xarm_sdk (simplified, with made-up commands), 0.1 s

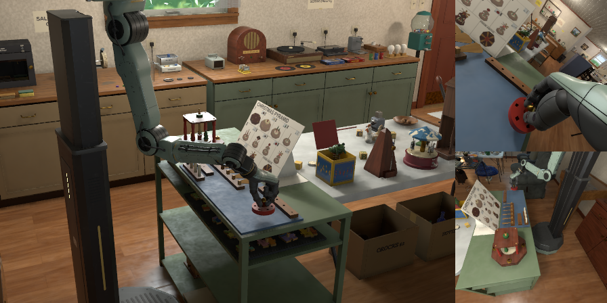R 435 -351 892, 7 0 -100, 100 -1 7, 7, tips 20 43 148, 31 70 150, 7 68 149, -13 50 68. Base. Camera -529 -1707 1772, 47 79 -38, 86 -51 1
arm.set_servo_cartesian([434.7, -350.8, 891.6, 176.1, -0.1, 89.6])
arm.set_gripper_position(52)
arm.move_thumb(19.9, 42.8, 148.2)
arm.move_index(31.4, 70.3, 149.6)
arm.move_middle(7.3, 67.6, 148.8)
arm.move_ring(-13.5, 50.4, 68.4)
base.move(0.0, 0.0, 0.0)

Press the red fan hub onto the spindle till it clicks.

arm.set_servo_cartesian([434.8, -351.1, 891.6, 176.1, -0.1, 89.6])
arm.set_gripper_position(0)
arm.move_thumb(21.0, 57.4, 143.5)
arm.move_index(29.6, 61.6, 146.8)
arm.move_middle(7.1, 61.6, 146.2)
arm.move_ring(-13.5, 52.2, 66.8)
